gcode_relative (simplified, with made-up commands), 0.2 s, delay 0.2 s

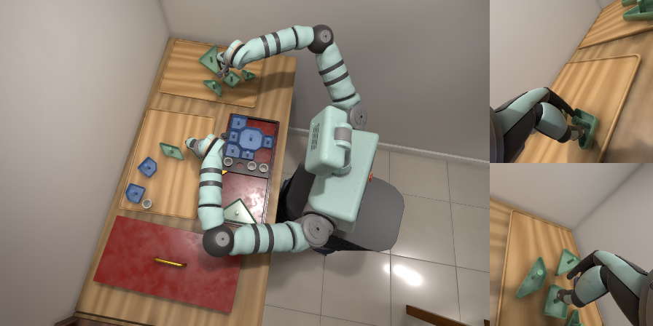R 679 -230 127, 0 0 -100, 82 -57 -1, 13, tips 13 21 104, 13 57 106, 6 36 62. L 644 99 49, 0 0 -100, -99 10 0, 10, tips 12 -23 105, 13 -55 105, 5 -36 62. Base. Camera 352 363 978, 10 -30 -95, -92 -40 3

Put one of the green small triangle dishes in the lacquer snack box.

T1 G91 G1 X0.0 Y0.0 Z0.0 A0.0 B0.0 C0.0 S13.3
T2 G91 G1 X0.0 Y0.0 Z0.0 A0.0 B0.0 C0.0 S0.0
T2 M100 (thumb) 0.1 -2.5 -0.1
T2 M100 (index) 1.0 2.2 0.3
